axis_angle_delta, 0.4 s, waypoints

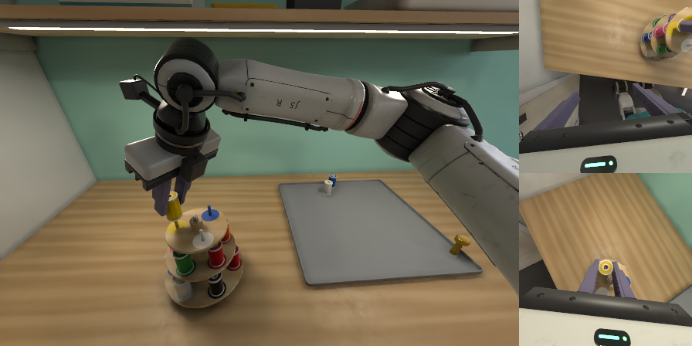R 503 32 228, 38 28 -88, 60 -80 0, 30. L 370 269 297, 0 0 -100, 0 -100 0, 128. Base. Head -20 30. Camera 155 -31 472, 81 -29 -50, -34 -94 0

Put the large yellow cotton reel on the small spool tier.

right position: 0.0 0.0 -2.7; rotation: 0.70 -0.71 -0.05 0.1; gripper: 2.4
left position: 0.0 0.0 0.0
base: 0.0 0.0 0.0
head: 0.1 0.1
